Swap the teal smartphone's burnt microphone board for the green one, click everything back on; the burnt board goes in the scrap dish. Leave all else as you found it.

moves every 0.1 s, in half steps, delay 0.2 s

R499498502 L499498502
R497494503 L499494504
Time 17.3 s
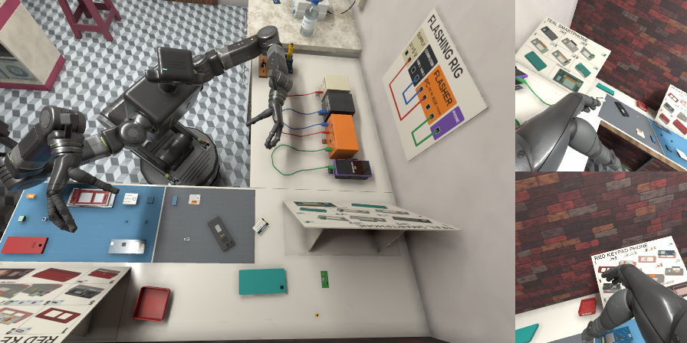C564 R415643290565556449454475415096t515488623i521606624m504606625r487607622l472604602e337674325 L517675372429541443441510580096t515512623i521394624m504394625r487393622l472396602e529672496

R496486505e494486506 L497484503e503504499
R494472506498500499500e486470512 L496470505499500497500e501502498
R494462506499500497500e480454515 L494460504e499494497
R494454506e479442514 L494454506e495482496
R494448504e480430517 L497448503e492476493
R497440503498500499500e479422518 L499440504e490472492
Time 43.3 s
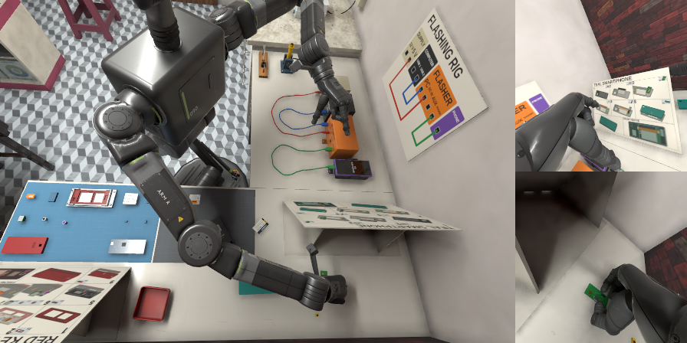C564 R576707249500600500600500501009t517529607i518562608m506543574r490540566l478539560e480644271 L569640357508585448437545563072t515512623i516395624m506457575r490460566l479461560e551606477

Ri501496499m500500497r500500497l501500497
Rm500500497r500500497
hold
Rt499503498m500500497r500500497l500500498
hold
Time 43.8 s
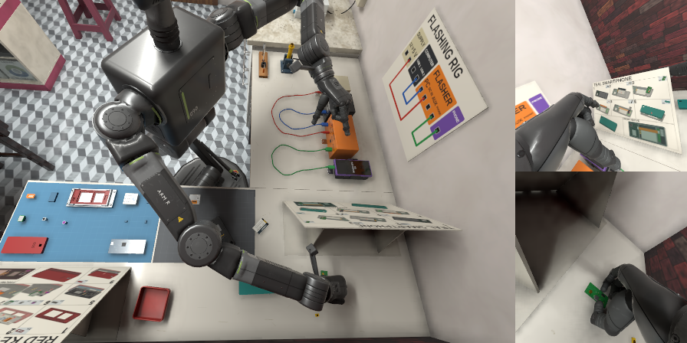C564 R576707249500600500600500501009t518530607i518563608m506543569r490540561l479539555e480644271 L569640357508585448437545563072t515512623i516395624m506457575r490460566l479461560e551606477

Rm500500497r500501498l500501498
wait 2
R498498501m500501499r499501499l500501499
R498494501
R498488501
R497482499
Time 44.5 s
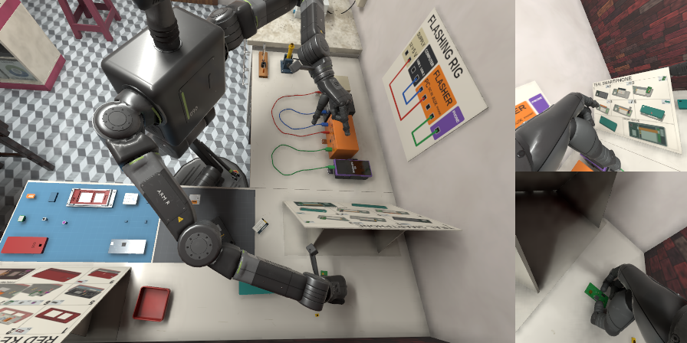C564 R576707249500600500600500501009t518530607i518563608m506544565r490541558l479541553e480644271 L569640357508585448437545563072t515512623i516395624m506457575r490460566l479461560e551606477

R497476499
R497472499
R498470501
R498470501
R498478501
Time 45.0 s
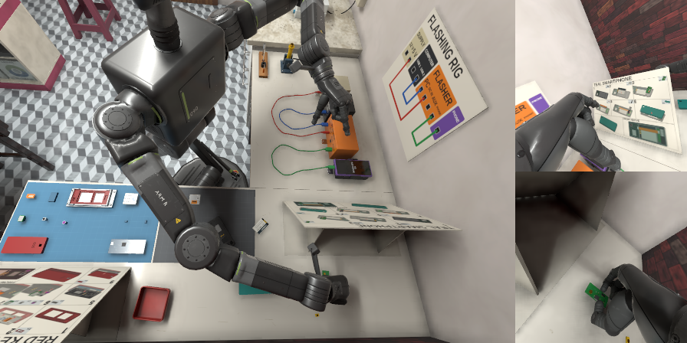C564 R576702249500600500600500501009t518530607i518563608m506544565r490541558l478541552e478642269 L569640357508585448437545563072t515512623i516395624m506457575r490460566l479461560e551606477

hold
hold
hold
R475492495499502498500e470492474
R448486491499506498500
R417482484500510500500
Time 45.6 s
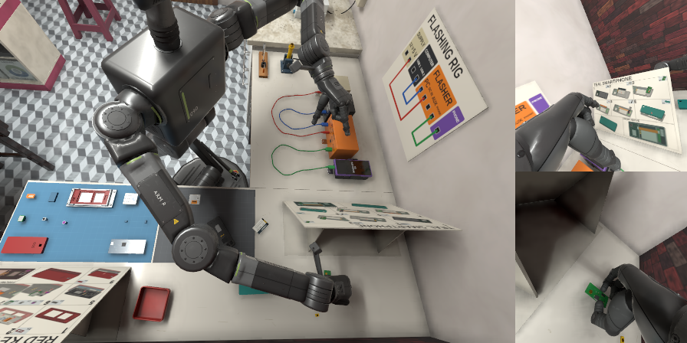C564 R576700249500600500600500501009t518530607i518563608m506544565r490541558l478541552e478641269 L569640357508585448437545563072t515512623i516395624m506457575r490460566l479461560e551606477

R402480487502512499500
R398482492502518499500
R406482500505524497500
R423486508507530496500
R437490511508536494500
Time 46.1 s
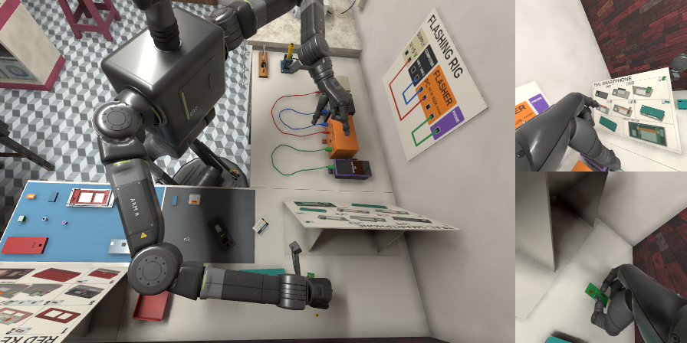C564 R558696247501600499600499493009t518530606i518563608m506544565r490541558l478541552e456638256 L569640357508585448437545563072t515512623i516395624m506457575r490460566l479461560e551606477

R447492514508540494500
R448492513508542494500
R446494517508540494500
R446492520509540492500e449494493
R444494521507542493500
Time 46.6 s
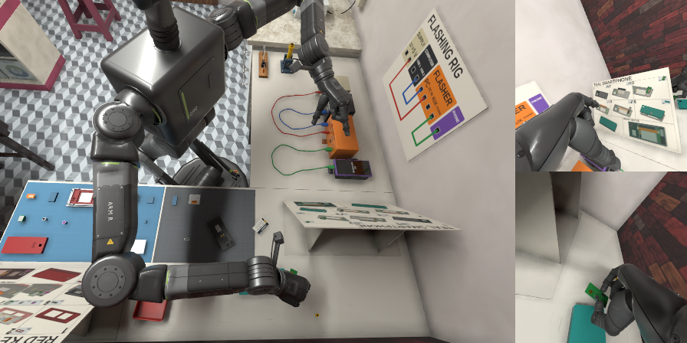C564 R543694250506600504593496464009t518530606i518563608m506544565r490541558l478541552e439637252 L569640357508585448437545563072t515512623i516395624m506457575r490460566l479461560e551606477

R446492520507542493500
R447494519508540494500
R452494518508536494500
R467496512505524497500
Rt500502499i501495497r500501499
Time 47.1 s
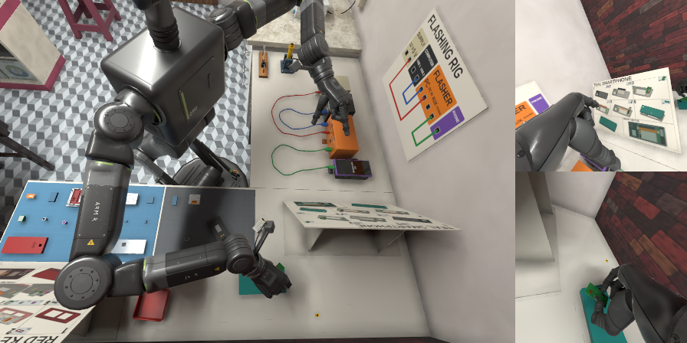C564 R531693255515599506575493435009t518530606i518563608m506544565r490541558l478541552e427637252 L569640357508585448437545563072t515512623i516395624m506457575r490460566l479461560e551606477

hold
hold
hold
hold
R501500502
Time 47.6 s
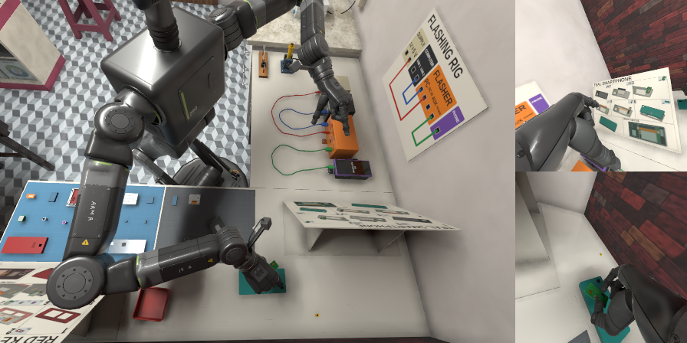C564 R527692257517598507568493427009t518530607i518563608m506544565r490542557l478541552e425637252 L569640357508585448437545563072t515512623i516395624m506457575r490460566l479461560e551606477

hold
hold
R499498503
hold
hold
R500498500
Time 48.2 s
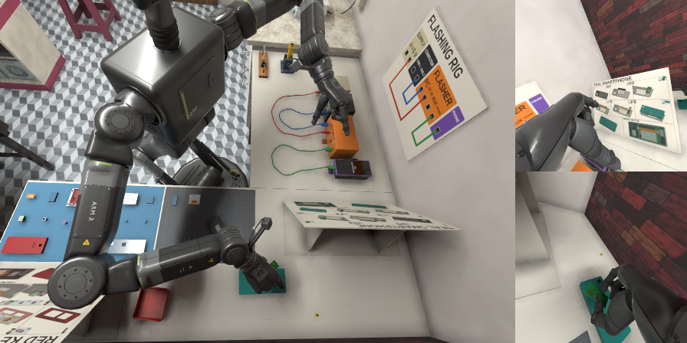C564 R527693257517598507568493427009t518530607i518563608m506544565r490542557l478541552e425637252 L569640357508585448437545563072t515512623i516395624m506457575r490460566l479461560e551606477

R501498502
R504498502 B500500498
R507498503 B499500497
R509498503500498500500 B499500495
R512498507 B499500494
R515498507500496500500 B499501492
R518498509500496500500 B498501491
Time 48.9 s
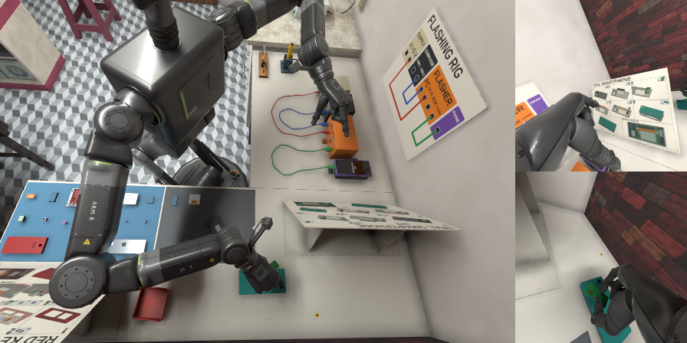C564 R527693257517598507568493427009t518530607i518563608m506544565r490542557l478541552e425638252 L569640356508585448437545564072t515512623i516395624m506457575r490460566l479461560e552606476

R520498511500496500500 B498501490
R521498512499496498500 B498500489
R523498511499494498500 B498501488
R527498513500494500500 B498501487
R531498514500494500500 B498501485
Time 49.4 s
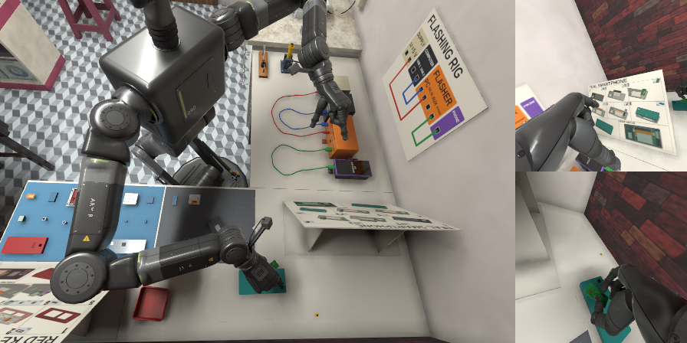C564 R527693257517598506568493427009t518530607i518563608m506544565r490542557l478541552e424639255 L567640352506585448440545566072t515512623i516395624m506457575r490460566l479461560e555606473

R533498517500494500500 B498500484
R535498516500492500500 B497501483
R537498517502492499500 B497501482
R538498518502492499500e535500502 B496501481
R541498521499492498500 B496501480
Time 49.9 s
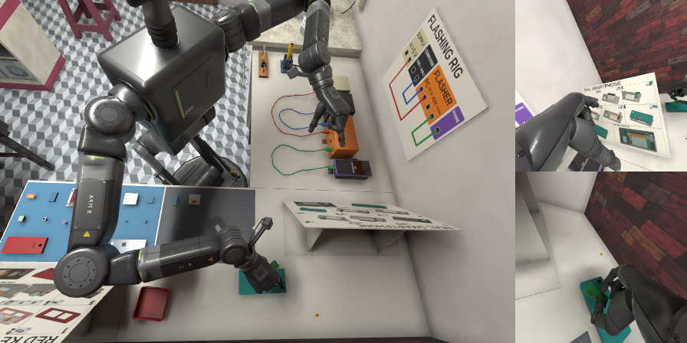C564 R527693257517598507568493427009t518530607i518563608m506544565r490542557l478541552e424641257 L565640347503585448443545569072t515512623i516395624m506457575r490460566l479461560e558606469

R542498521499490498500 B496501479
R543498521500490500500 B497501479
R546498520500490500500 B497501478
R549498523500490500500 B496502477
R548498523499490499500 B496502476
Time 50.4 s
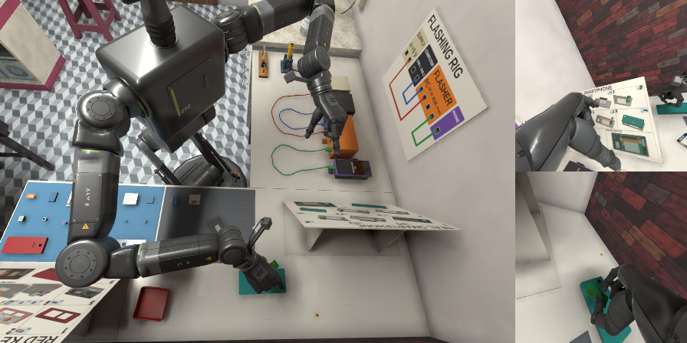C564 R527693257517598507568493427009t518530607i518563608m506544565r490542557l478541552e423642261 L560640341499585447449545573072t515512623i516395624m506457575r490460566l479461560e563606463

R548496525500490500500 B496502476
R550496526500490500500 B496501475
R551498525500490500500 B495501475
R551500524499488499500 B495501474
R550498525498488499500e548496509 B496502474
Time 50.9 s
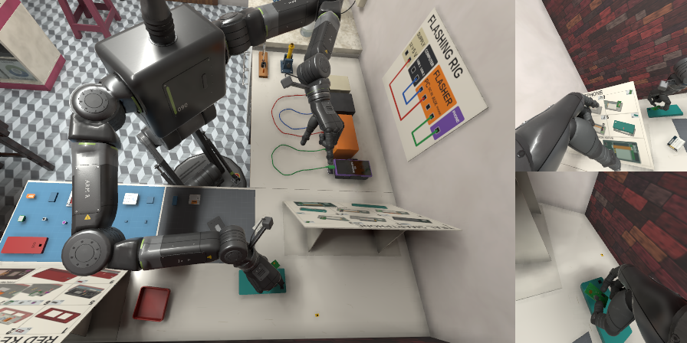C564 R528693257517598507568493427009t518530607i518563608m506544565r490542557l478541552e423643266 L555640334495585448455545577072t515512623i516395624m506457575r490460566l479461560e568606455

R554496526500488500500 B496502474
R556496526500490500500 B496501474
R555498527501490498500 B495501473
R551498525500490497500 B495502473
R550496526500488497500 B495502473
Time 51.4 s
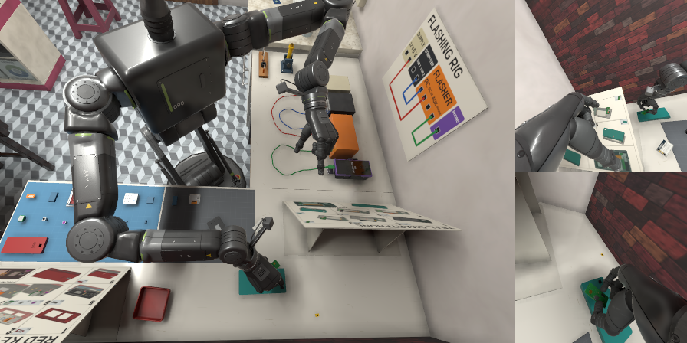C564 R528693257517598507568494427009t518530607i518563608m506544565r490542557l478541552e423643273 L549640326490585448462545581072t515512623i516395624m506457575r490460566l479461560e572606446

R553496529500488500500 B496501474
R553496525500488500500 B496501474
R553498524500488500500 B496502474
R551498524500490500500e550494514 B495502474
R551498527498490499500e548492513 B495501475
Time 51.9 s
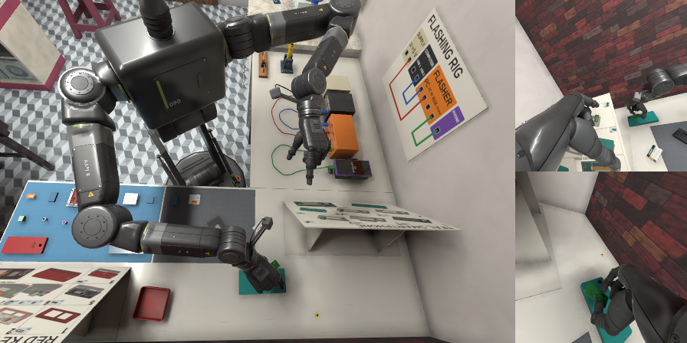C564 R528693257517598507568493427009t518530607i518563608m506544565r490542557l478541552e423644280 L541640319485585450470545584072t515512623i516395624m506457575r490460566l479461560e576606436

R549496527498490499500 B496501475
R548496525499488497500 B496501475
R546498521500490500500 B496502476
R545500522500490500500 B496502477
R545496523500490500500 B496501478
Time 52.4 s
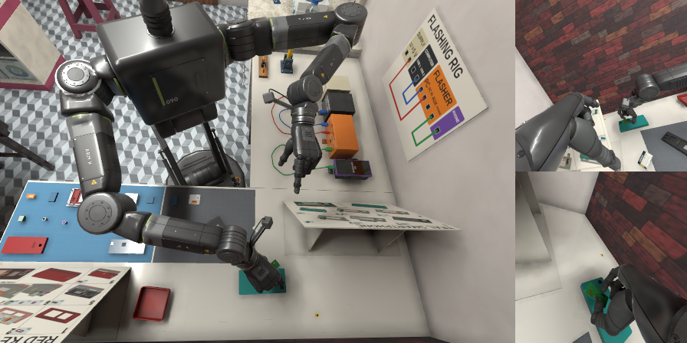C564 R528693257517598507568493427009t518530607i518563608m506544565r490542557l478541552e424643287 L534640314480585451478545587072t515512623i516395624m506457575r490460566l479461560e579606427

R543496521501492498500 B496501479
R540496519501492498500 B497501479
R537496520498492499500 B497501480
R540498520500492500500 B497501481
R536498518500492500500 B497501482
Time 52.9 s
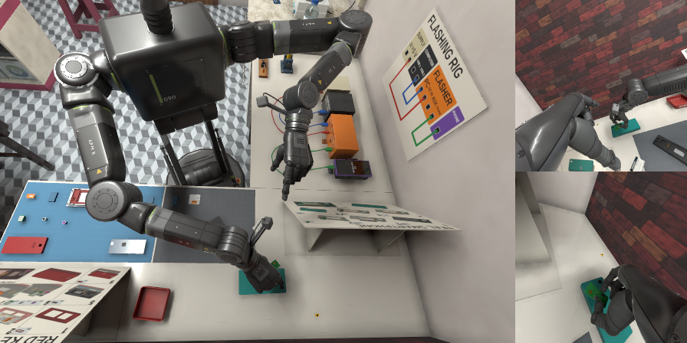C564 R528693258517598507568493427009t518530607i518563608m506544565r490542557l478541552e427642295 L527640310477585453485545588072t515512623i516395624m506457575r490460566l479461560e581606418

R532496518500492500500 B497501483
R530498517498492499500 B497501484
R527498515498494499500 B497501485
R525498512501496498500 B498501486
R524496511501496498500 B498501488
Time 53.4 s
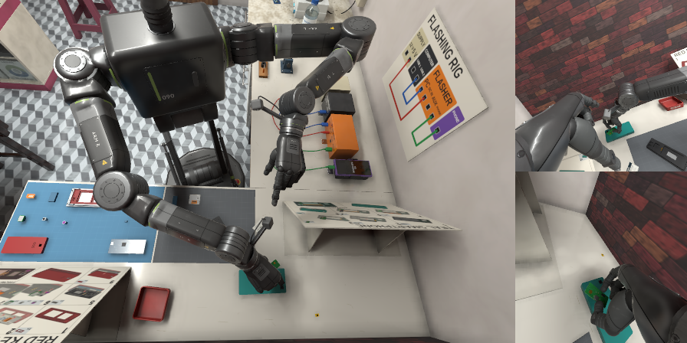C564 R528693258517598507568493427009t518530607i518563608m506544565r490542557l478541552e429642301 L522640306474585454490545589072t515512623i516395624m506457575r490460566l479461560e582606412

R522496511500496500500 B498501489
R518496511498496499500 B498500490
R514496510500496500500 B499500491
R511498507500496500500 B499500493
R511498505 B499501494
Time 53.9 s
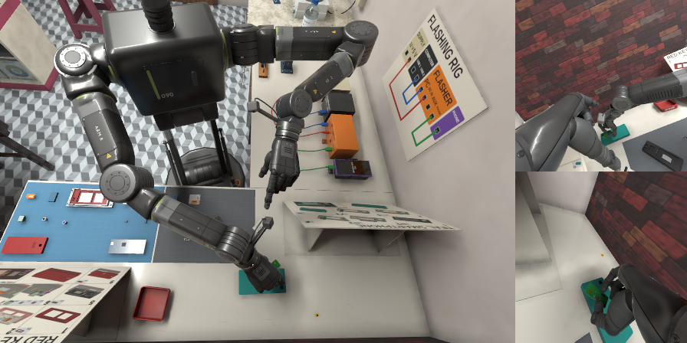C564 R528693258517598507568493427009t518530607i518563608m506544565r490542557l478541552e431641306 L518640304472585455494545589072t515512623i516395624m506457575r490460566l479461560e582606407

R509498506 B499500496
R505496505 B499500497
R501498504500498500500
hold
hold
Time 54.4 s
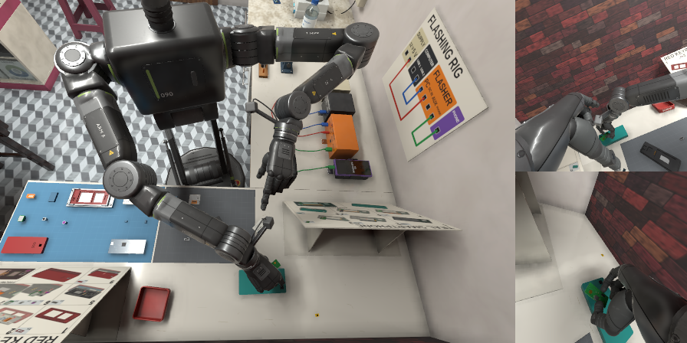C564 R528693258517598507568493427009t518530607i518563608m506544565r490542557l478541552e433641308 L516640304471585456495545589072t515512623i516395624m506457575r490460566l479461560e582606405

hold
R471500491498494501500
R442504477497486503500e449502473
R410508463495480505500e427506463
R399508458494476507500e421506468
R393508457494476507500e422510474
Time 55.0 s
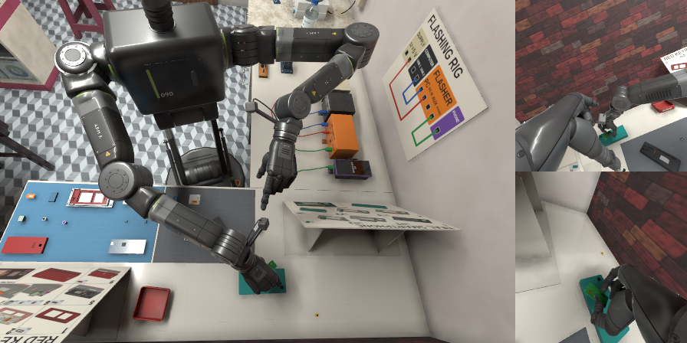C564 R524693256515599507571494430009t518530607i518563608m506544565r490542557l478541552e429642306 L516640304471585456495545589072t515512623i516395624m506457575r490460566l479461560e582606405

R393510457496474507500e424508481
R397510460496474507500
R402508463494476507500
R410506465494478507500
R416508467497480505500
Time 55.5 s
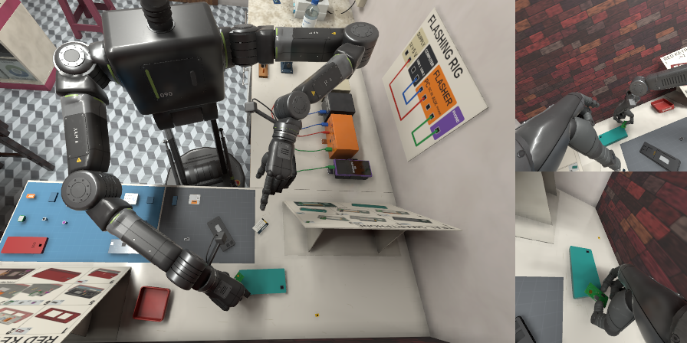C564 R499696247508600505584495446009t518530607i518563608m506544565r490542557l478541552e410643301 L516640304471585456495545589072t515512623i516395624m506457575r490460566l479461560e582606405

R423508469497482505500
R427508471497484505500
R436506476497484505500
R442508477497484505500
R453514482497488503500
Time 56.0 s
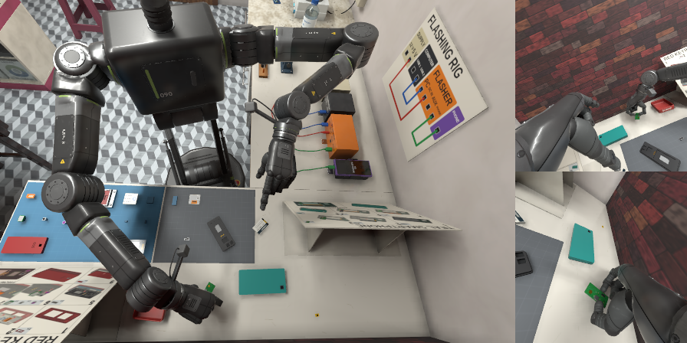C564 R479699240503600502592498461009t518530607i518563608m506544565r490542557l478541552e399645300 L516640304471585456495545589072t515512623i516395624m506457575r490460566l479461560e582606405

R464522487498492501500
R479528495
R490528500
R500522502
R500518502
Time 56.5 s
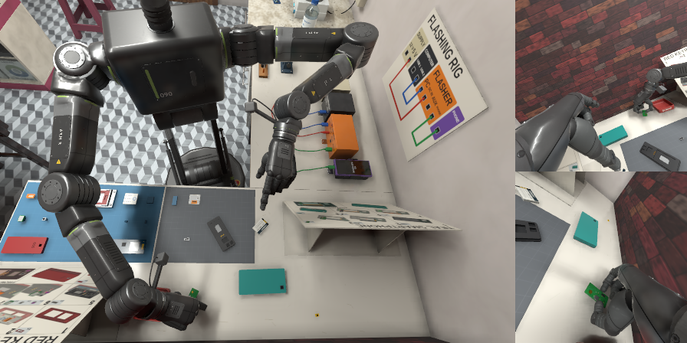C564 R469703236500600500595500469009t518530607i518563608m506544565r490542557l478541552e397647301 L516640304471585456495545589072t515512623i516395624m506457575r490460566l479461560e582606405

hold
hold
hold
hold
hold
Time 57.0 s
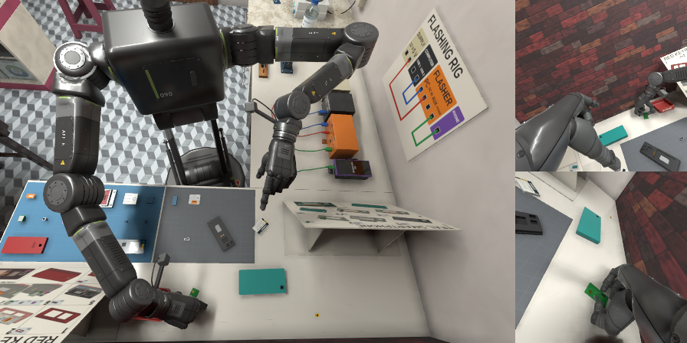C564 R469707236500600500595500469009t518530607i518563608m506544565r490542557l478541552e398648301 L516640304471585456495545589072t515512623i516395624m506457575r490460566l479461560e582606405

R496498501
hold
hold
R498496501
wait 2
Rt499501499i500497499
Rt501500500i500499500
Rt500499500i500501500
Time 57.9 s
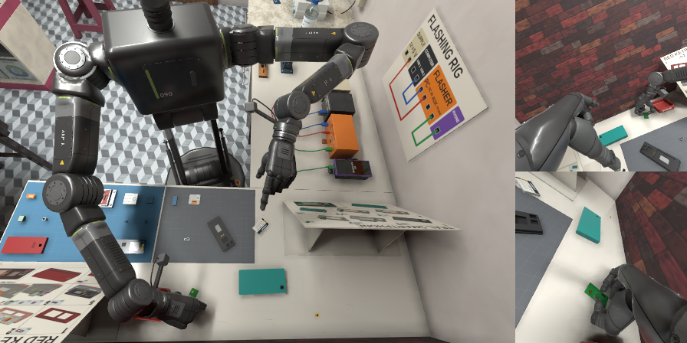C564 R468707236500600500595500469009t518530607i518563608m506544565r490542557l478541552e397648301 L516640304471585456495545589072t515512623i516395624m506457575r490460566l479461560e582606405

Rt500498500i500502500
Rt500497501i500503500
Rt499494501i499507500m500499503r500500502l500499502
Rt499495500m500500506
Ri499505500m500500506r500498506l500498505
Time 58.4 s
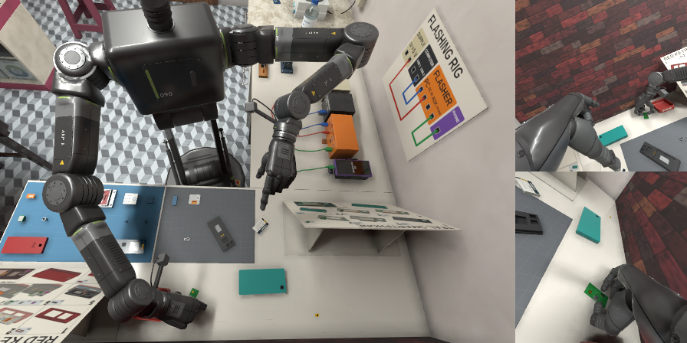C564 R468707236500600500595500469013t518527607i518565608m506544565r490542557l478541552e397648301 L516640304471585456495545589072t515512623i516395624m506457575r490460566l479461560e582606405

Rt499499499m500500506
Rr500500504l500500503
R498496501m500500503r500500502l501500502
R498490501r500500502l501500502
R498478501m500500501e493484494
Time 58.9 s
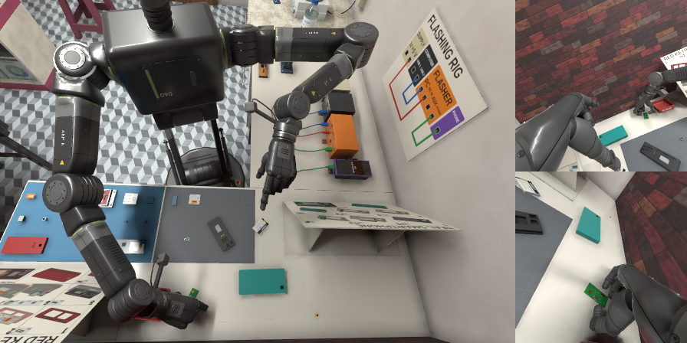C564 R468707236500600500595500469019t517523607i517571608m506544573r490541563l478539557e397648301 L516640304471585456495545589072t515512623i516395624m506457575r490460566l479461560e582606405

R498462501r500500502
R505452503500504498500
R519448507503508497500
R532456512505516495500
R540468514509526490500
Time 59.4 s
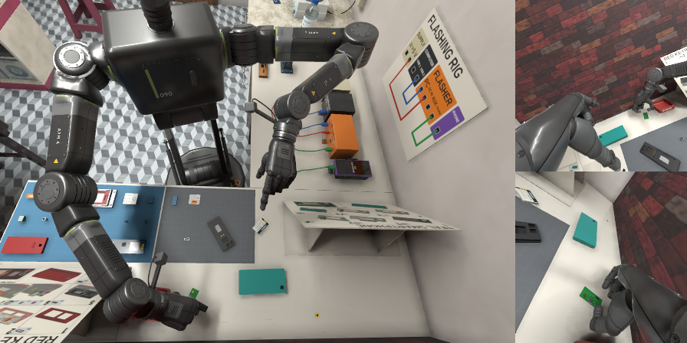C564 R469700236501600500595499468020t516523607i517571608m506544574r490541566l479539559e395645300 L516640304471585456495545589072t515512623i516395624m506457575r490460566l479461560e582606405

R544482515510536486500
R548490516510540486500
R553490519510540486500
R557490520512538486500
R555490520512538484500
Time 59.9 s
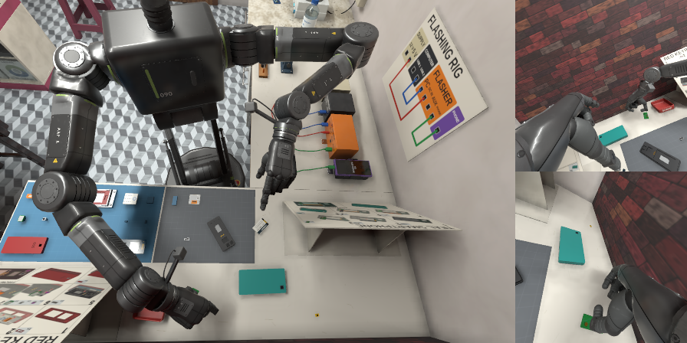C564 R480695239510599505583494445020t516523607i517571608m506544574r490541566l479539559e395644300 L516640304471585456495545589072t515512623i516395624m506457575r490460566l479461560e582606405

R557492520512538484500e522500501
R555492520510538486500
R555490520510538486500
R556490522510540486500
R556492522512540484500
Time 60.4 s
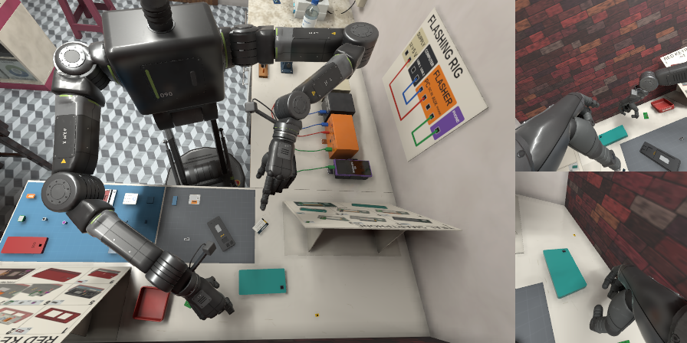C564 R495693243524597508562491422020t516523607i517571608m506544574r490541566l479539559e400644300 L516640304471585456495545589072t515512623i516395624m506457575r490460566l479461560e582606405

R556490522512540484500
R555490520512538484500
R555490520510538486500
R555492520510538486500
R554492522510540486500
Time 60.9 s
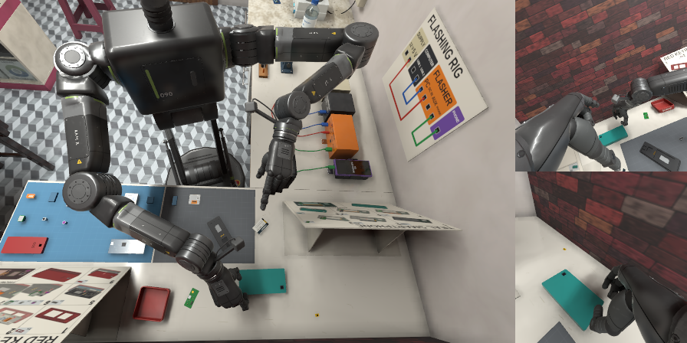C564 R509691247539592507533493406020t516523607i517571608m506544574r490541566l479539559e410647302 L516640304471585456495545589072t515512623i516395624m506457575r490460566l479461560e582606405

R552492521510538486500e559500521
R541492516507530489500
R520494509503516495500
R503496503
hold
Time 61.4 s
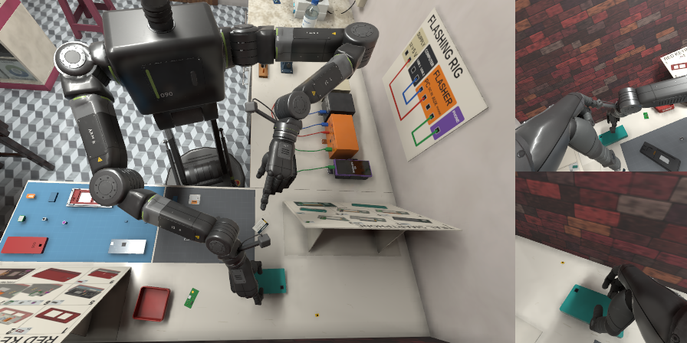C564 R523689251550587500503498400020t516523607i517571608m506544574r490541566l479539559e424648306 L516640304471585456495545589072t515512623i516395624m506457575r490460566l479461560e582606405

hold
hold
Rt501498504i499504506
Rt501489513i497514514
Rt501477517i498526516
Rt499471512i500529509
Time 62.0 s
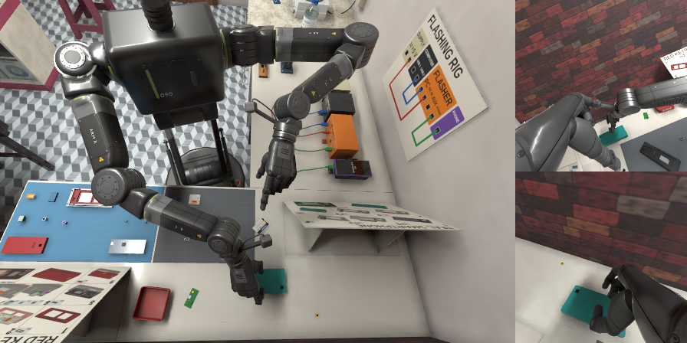C564 R522689250550587500503498400022t517522609i516574612m506544574r490541566l479539559e424648306 L516640304471585456495545589072t515512623i516395624m506457575r490460566l479461560e582606405

Rt498477504i501519502
Ri501508499
Rt499494499
hold
hold
